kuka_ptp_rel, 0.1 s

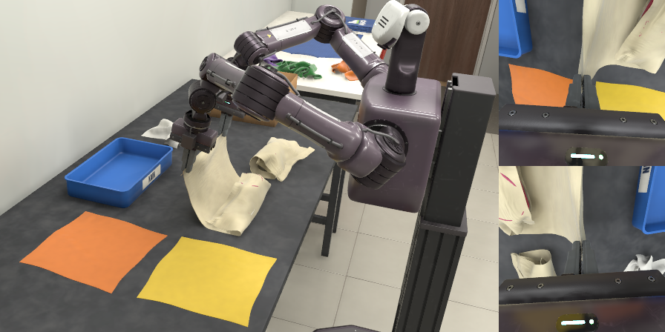R joints 126 28 -118 95 -72 20 65, 548 -135 171, 19 0 -98, 98 0 19, 2. L joints 124 25 -117 92 -72 20 65, 557 121 169, 19 0 -98, -98 0 -19, 2. Torso joints 635. Base. Camera 45 1334 845, 24 -86 -45, -95 -30 6

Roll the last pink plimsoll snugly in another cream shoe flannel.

R: PTP_REL {A1 2.43, A2 1.11, A3 -0.48, A4 3.99, A5 0.51, A6 0.54, A7 2.57}
R: GRIP(0.0)
L: PTP_REL {A1 1.37, A2 1.52, A3 0.61, A4 3.65, A5 -0.50, A6 0.02, A7 1.96}
L: GRIP(0.0)
